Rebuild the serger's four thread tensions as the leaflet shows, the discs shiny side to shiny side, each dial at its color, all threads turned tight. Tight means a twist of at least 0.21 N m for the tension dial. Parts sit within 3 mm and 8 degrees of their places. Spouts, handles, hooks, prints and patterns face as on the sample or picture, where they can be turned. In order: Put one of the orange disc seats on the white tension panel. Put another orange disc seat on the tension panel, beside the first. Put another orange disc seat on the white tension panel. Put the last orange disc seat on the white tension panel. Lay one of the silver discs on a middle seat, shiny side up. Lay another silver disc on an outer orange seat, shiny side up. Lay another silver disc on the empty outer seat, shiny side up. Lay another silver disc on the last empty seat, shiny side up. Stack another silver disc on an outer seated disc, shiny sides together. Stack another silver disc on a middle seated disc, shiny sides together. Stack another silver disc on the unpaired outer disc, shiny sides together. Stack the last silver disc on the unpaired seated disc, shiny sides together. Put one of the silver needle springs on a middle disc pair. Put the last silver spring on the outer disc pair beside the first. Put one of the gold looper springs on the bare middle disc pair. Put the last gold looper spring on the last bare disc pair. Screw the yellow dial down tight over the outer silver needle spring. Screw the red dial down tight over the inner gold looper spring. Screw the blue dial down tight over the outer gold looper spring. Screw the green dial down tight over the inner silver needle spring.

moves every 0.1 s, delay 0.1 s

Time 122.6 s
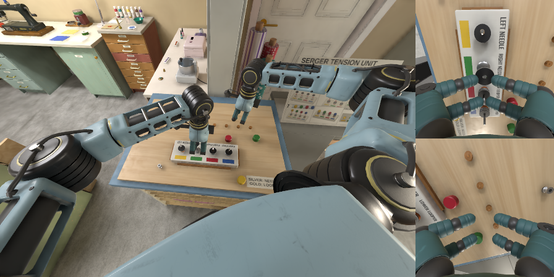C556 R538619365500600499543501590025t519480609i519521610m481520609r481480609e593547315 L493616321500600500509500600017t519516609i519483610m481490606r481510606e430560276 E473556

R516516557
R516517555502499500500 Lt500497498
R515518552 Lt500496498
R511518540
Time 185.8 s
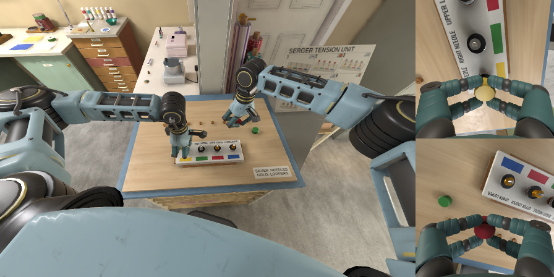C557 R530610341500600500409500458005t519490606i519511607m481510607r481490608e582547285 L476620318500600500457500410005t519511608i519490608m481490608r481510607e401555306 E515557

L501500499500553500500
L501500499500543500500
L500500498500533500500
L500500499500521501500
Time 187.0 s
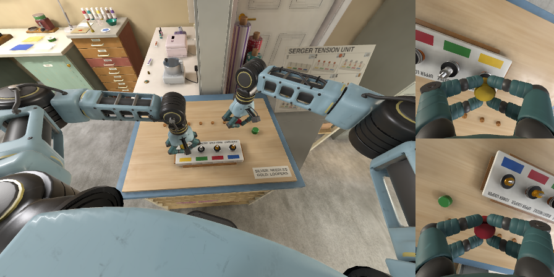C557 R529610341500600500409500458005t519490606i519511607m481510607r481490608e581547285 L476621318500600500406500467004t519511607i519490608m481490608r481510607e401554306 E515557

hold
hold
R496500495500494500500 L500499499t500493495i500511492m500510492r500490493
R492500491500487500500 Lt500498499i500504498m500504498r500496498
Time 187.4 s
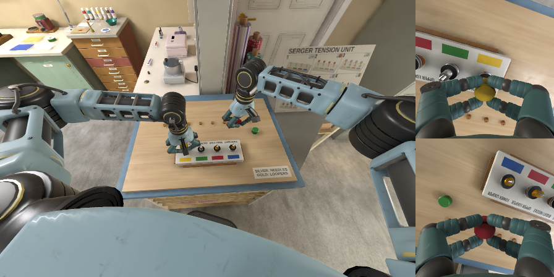C557 R529610341500600500410500457005t519490606i519511607m481510607r481490608e581547285 L476621318500600500405500469004t519511608i519490608m481490608r481510607e401554306 E515557

R487501486500480500500 Lt500501500i500499500m500499500r500501500
R485501483500476500500 L500497499t500503500i500497500m500497500r500503500
R484501482500473500500 L500489498500499500500t500505500i500495500m500495500r500505500
R484501481500473500500 L500480500500495500500t500509500i500492499m500491500r500508500
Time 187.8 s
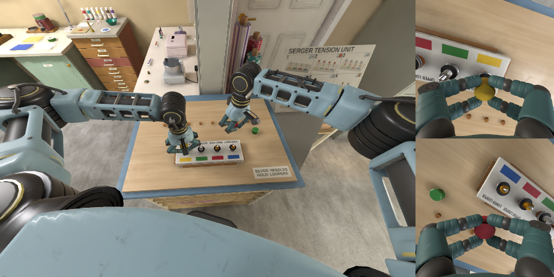C557 R524611336500600500425500434005t519490606i519511607m481510607r481490608e581547285 L476620318500600500405500469012t519514608i519486609m481487608r481514608e401554306 E515557

R484501481500473501500 L498474506501483500500t500508500i500492499m500491500r500508500
R483501481500473501500 L495475513500471500500t500504501i500495500m500495501r500505501
R483501481500473501500e496499502 L491483522500462500500t500500501i500498501r500502501
R483502482500473500500e495499502 L488492529500459500500i500500501
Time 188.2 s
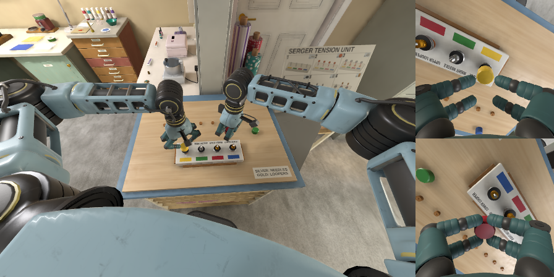C557 R518611330500600500451500413005t519490606i519511607m481510607r481490608e580548286 L474611323500600500418500443025t519521609i519479608m481479609r481520609e400551305 E515557

R484503482500473500500e493500502 L486500532500459500500
R484503482500473500500e494501502 L486504533500459500500e498499499
R485504482500473500500 L486506533501459500500
R485506483500474500500 L486507533501458500500
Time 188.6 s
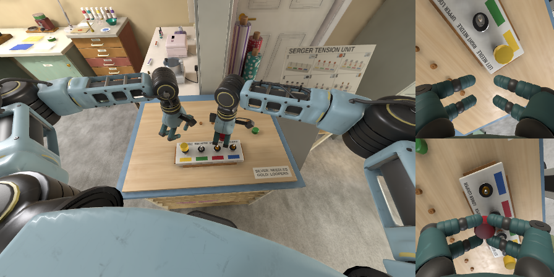C557 R512612324500600500482500402005t519490606i519511607m481510607r481490608e579547286 L469612335500600499457500410024t519520609i519480609m481479609r481521609e399551304 E515557

R489508486500477500500 L486508532501459500500
R493509490500483501500 L486508532501459500500
R497507494500490501500 L486508532501459500500
L486508532501459500500
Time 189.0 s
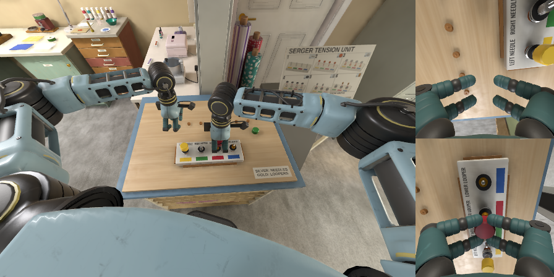C557 R509615320500600500505500400005t519490606i519511607m481510607r481490608e577549287 L464615346500600499506499400024t519520609i519480609m481479609r481521609e400552305 E515557

L486508532501459500500
L486508532501459500500
L487508532501459500500
L487507532501459500500e512500509
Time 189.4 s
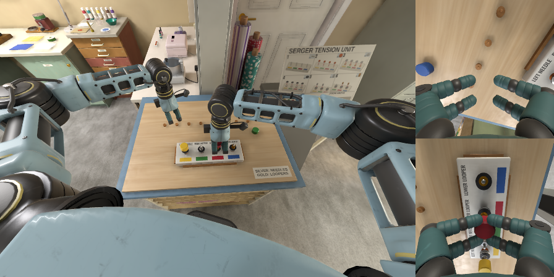C557 R509616320500600500506500400005t519490606i519511607m481510607r481490608e577549287 L459618358501600499554499416024t519520609i519480609m481479609r481521609e403554307 E515557

L487507532501459501500e514500510
L486507533501459501500
L486508532501459500500
L486507533501459500500
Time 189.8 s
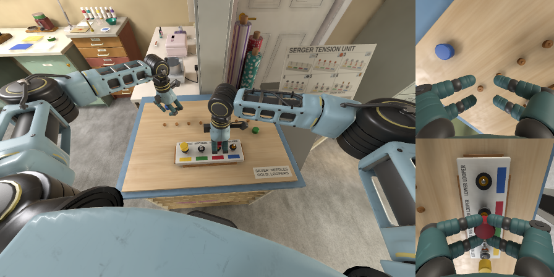C557 R509615320500600500506500400005t519490606i519511607m481510607r481490608e577549287 L454621370500600499588499453024t519520609i519480609m481479609r481521609e408554310 E515557

L486507532501459500500
L487508532501459501500
L487509531501459501500
L488511530501460501500
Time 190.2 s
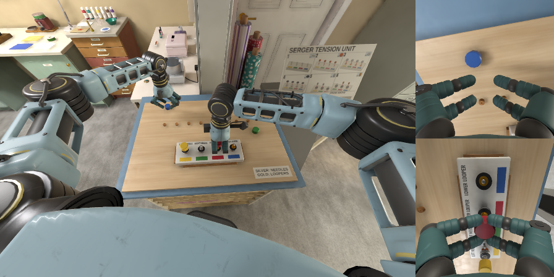C557 R509615320500600500506500400005t519490606i519511607m481510607r481490608e578549287 L449624382500600499600500502024t519520609i519480609m481479609r481521609e416556314 E515557

L490514525501465500500
L493515519501473500500
L496511510502484501500
hold
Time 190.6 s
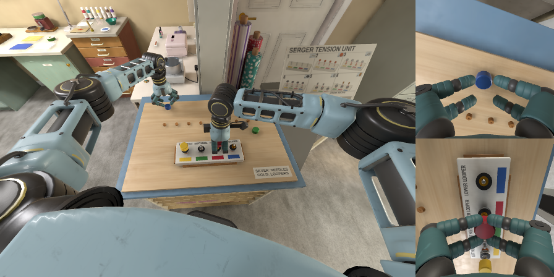C557 R509615320500600500506500400005t519490606i519511607m481510607r481490608e577549286 L445629390501600499593500537024t519520609i519480609m481479609r481521609e425559317 E515557

hold
hold
L501499499500500500500
L501499499
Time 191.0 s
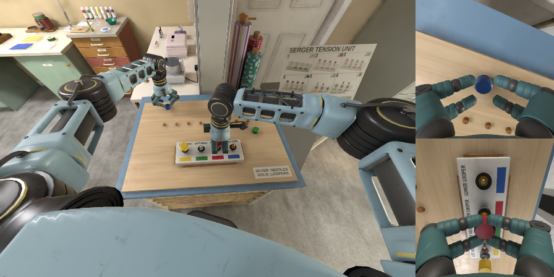C557 R509615320500600500506500400005t519490606i519511607m481510607r481490608e577549287 L445629391500600500592500539024t519520609i519480609m481479609r481521609e425559317 E515557

hold
hold
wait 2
L500498497
hold
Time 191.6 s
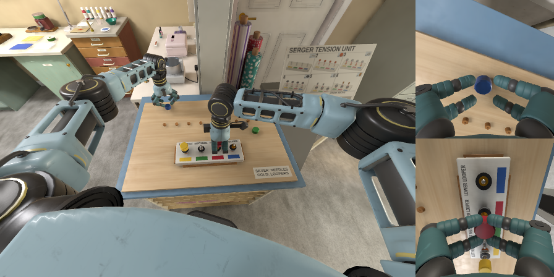C557 R509615320500600500506500400005t519490606i519511607m481510607r481490608e577549287 L445629391500600500592500539024t519520609i519480609m481479609r481521609e426559317 E515557

hold
hold
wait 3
R500500499 L501501495
R500501500 L501504492
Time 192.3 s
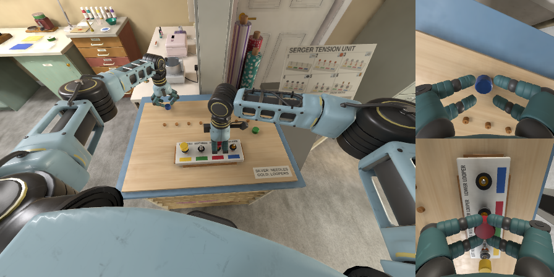C557 R509615320500600500506500400005t519490606i519511607m481510607r481490608e577549287 L445629390500600500592500539024t519520609i519480609m481479609r481521609e425559317 E515557

R500503500 L501507493
R501504499 L500508495t500495500i500505500m500505500r500495500
R501506499 L501509498
R501506499 L501509498t500495500i500505500m500505500r500495500
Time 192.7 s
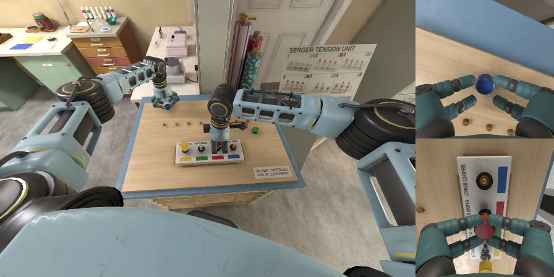C557 R509616320500600500506500400005t519490606i519511607m481510607r481490608e577550287 L445632389500600500592500539019t519517609i519482609m481482609r481518609e424560317 E515557

R501505499 L501506498t500495500i500505500m500505500r500495500
R500503498 Lt500495500i500505500m500505500r500495500
R500502498 L500500498t500495500i500505500m500505500r500495500
Lt500499499i500502498m500503498r500498498
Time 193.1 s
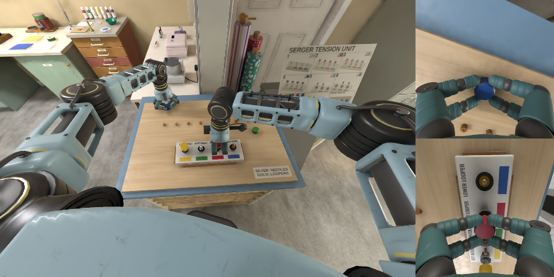C557 R509618320500600500506500400005t519490606i519511607m481510608r481490608e577551287 L445634389500600500592500539008t519512609i519487609m481487609r481513609e425561317 E515557

R501501499 Lt500496496i500508494m500508494r500492494
R501502499 L501501499t500492493i500513489m500513489r500487489
L501501499t500491492i500514488m500514488r500486488
L501501499t500492494i500512490
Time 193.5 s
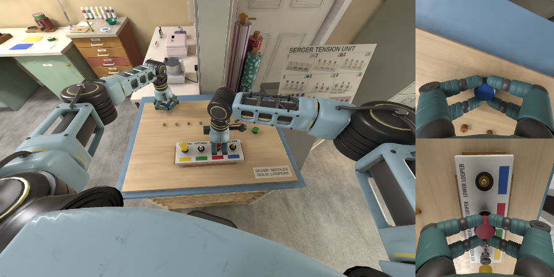C557 R509618321500600500506500400005t519490606i519511607m481510608r481490608e577551287 L445635389500600500592500539003t519510607i519490607m481489607r481511607e425561317 E515557

L501501498m500513490r500487490
hold
hold
hold
R501502499500522500500e497499501 L501495498500499500500
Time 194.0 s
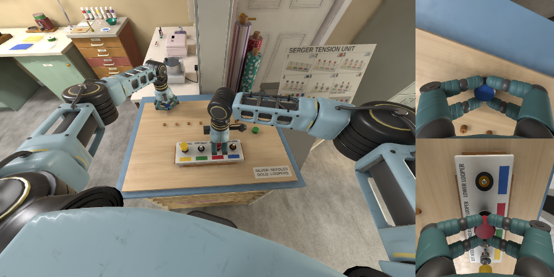C557 R509618321500600500506500400005t519490606i519511607m481510608r481490608e577551287 L445635389500600500592500539003t519510607i519490607m481489607r481510607e425561317 E515557

R501502499500544500500 L503488496500497500500
R501502499500561500500 L512479489500492500500
R501502499500565500500e500500500 L521473479500487500500
R501502499500567500500 L531469470500482500500
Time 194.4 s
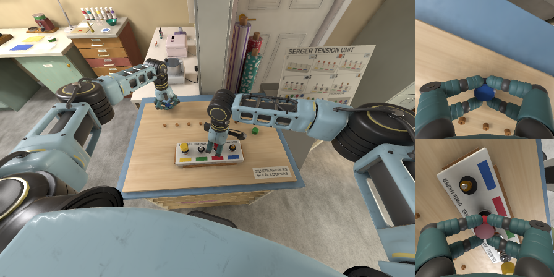C557 R509619321500600501439500420005t519490606i519511607m481510608r481490608e577551287 L450629385500600500587500549003t519510607i519490607m481489607r481510607e421559316 E515557

R501502499500567500500 L537468464500480500500
R501502499500567501500 L541469461500478500500
R501502499500566501500e500502500 L542470460499478500500
R501502499500566500500 L542470460499478500500
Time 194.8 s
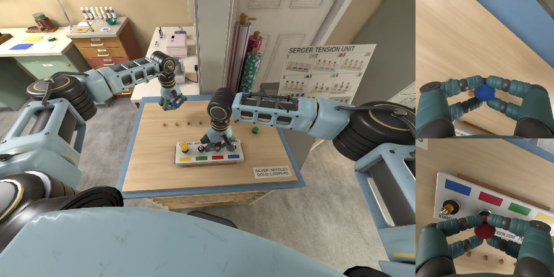C557 R509619321500600500402500479005t519490606i519511607m481510608r481490608e577551287 L462619374500600501574499567003t519510607i519490607m481489607r481510607e414554314 E515557

R501501499500566500500 L540472462499479500500
R501501499500567500500 L533476468499483500500
R501501499500567501500e500502500 L525482476499487499500
R501501499500567501500 L515489485
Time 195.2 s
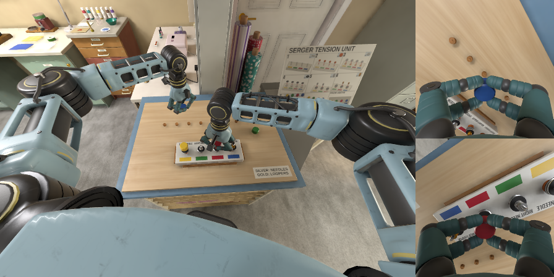C557 R509619321500600500417500556005t519490606i519511607m481510608r481490608e577552287 L474610362500600501558499582003t519510607i519490607m481489607r481510607e414551314 E515557

R501501499500567500500
R500501499500566500500
R500501499500566500500e499504500
R501501499501566500500
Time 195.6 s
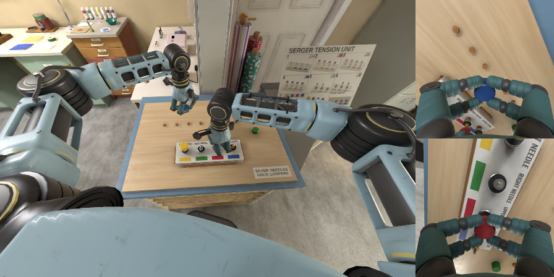C557 R509619321500600500482500598005t519490606i519511607m481510608r481490608e577553287 L475609361500600500556500583003t519510607i519490607m481489607r481510607e414551314 E515557

R501501499501567500500e500501500
R501501499500567500500
R501501499500567500500
R501501499500567500500e499503500
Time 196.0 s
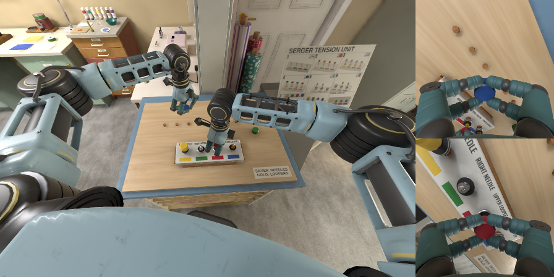C557 R509619320500600500567500575005t519490606i519511607m481510608r481490608e577554287 L475610361500600500556500583003t519510607i519490607m481489607r481510607e414551314 E515557

R501501499500567500500
R501501499500566500500
R501501499500563500500m500488489r500512489e499504500
R501501499500545500500t500503498i500492494m500492493r500508493
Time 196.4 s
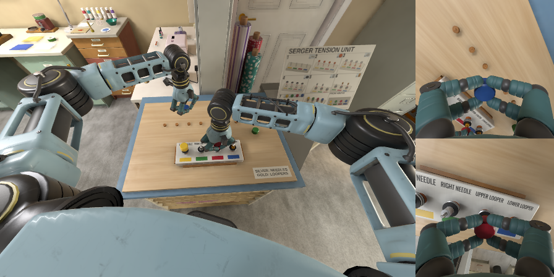C557 R509619320500600500599500515005t519490606i519511607m481510608r481490608e577555287 L475610361500600500556500583003t519510607i519490607m481489607r481510607e414551314 E515557

R501501499500525500500t500497501i500500499m500501498r500499498
Rt500493503i500507502m500507501r500493501
Rt500492503i500508503m500508502r500492502
Rt500493502i500508503m500508502r500492502
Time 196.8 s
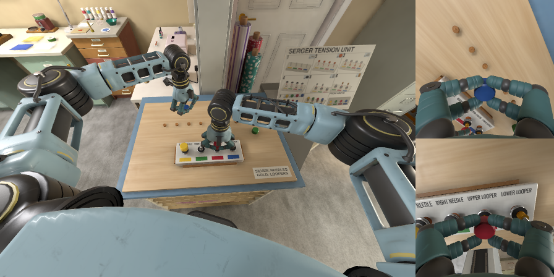C557 R509620320500600500600500493018t519483609i519516609m481516608r481484609e577555286 L475610361500600500556500583003t519510607i519490607m481489607r481510607e414551314 E515557

Rt500497501m500505501
Rt499500500i500501500m500501500r500499500
R501499499500496500500t500501500
R501499499501477500500m500499500
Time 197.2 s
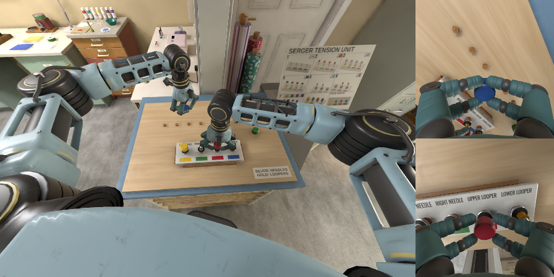C557 R509620320500600500600500496021t518481609i519519609m481519609r481481609e577555286 L475610361500600500556500583003t519510607i519490607m481489607r481510607e414551314 E515557

R500500499501455500500
R500500499500439500500e498496501
R500500499500434500500
R501499499500432500500
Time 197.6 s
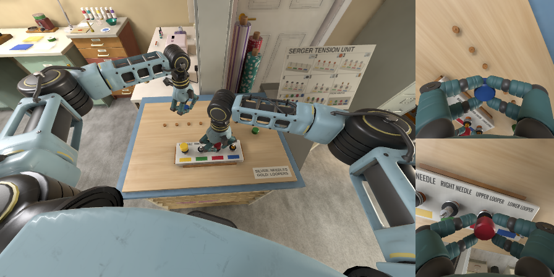C557 R509620321500600500584500554021t519482609i519519609m481518609r481481609e577554287 L475610361500600500556500583003t519510607i519490607m481489607r481510607e414551314 E515557

R501499498500432500500
R501499498500432500500e499495501
R501499499500432500500
R501499499500432500500
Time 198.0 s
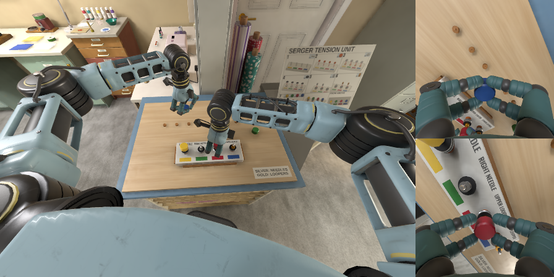C557 R509619320500600500517500599021t519482609i519519609m481518609r481481609e577552287 L475609361500600500556500583003t519510607i519490607m481489607r481510607e414551314 E515557

R501499499500432500500 Lt500493496i500511492m500513489r500487489
R501499499500432500500e500497500
R501499499500432500500
R500499499500432500500
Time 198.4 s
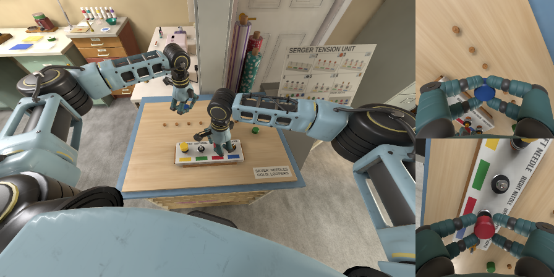C557 R509619320500600500438500579021t519482609i519519609m481518609r481481609e577552287 L475609361500600500556500583003t519510607i519490607m481489607r481510607e414551314 E515557

R500499499500432500500
R500499499500432500500e499499500
R501500498500432500500
R501500498500432500500
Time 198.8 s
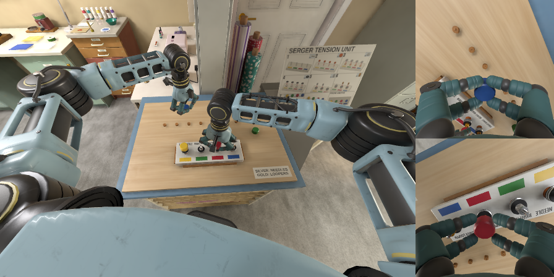C557 R509620321500600500400500507021t519482609i519519609m481518609r481481609e577552287 L475610361500600500556500583003t519510607i519490607m481489607r481510607e414551314 E515557

R501500498500432500500e498498501
R500499499500432500500
R500499499500432500500
R501499499500432500500
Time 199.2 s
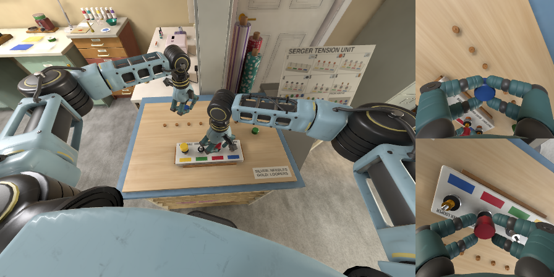C557 R509620320500600500427500431021t519482609i519519609m481518609r481481609e576552287 L475610361500600500556500583003t519510607i519490607m481489607r481510607e414551314 E515557

R501499499500432500500e500498500
R501499499500432500500
R501499499501432500500
R501499498500432500500e500498500
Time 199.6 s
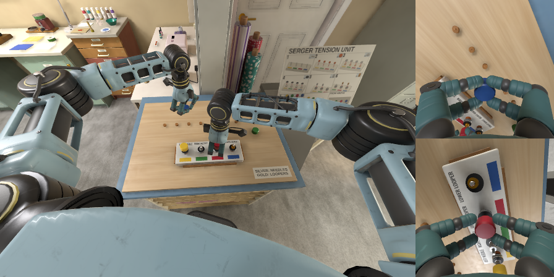C557 R509619321500600500502500400021t519482609i519519609m481518609r481481609e576551287 L475610361500600500556500583003t519510607i519490607m481489607r481510607e414551314 E515557

R501500498500436500500t500505500i500495500m500495500r500505500
R501500499500454500500
R501500499500475500500t500505500i500495500m500495500r500505500
Rt500505500i500495500m500495500r500505500
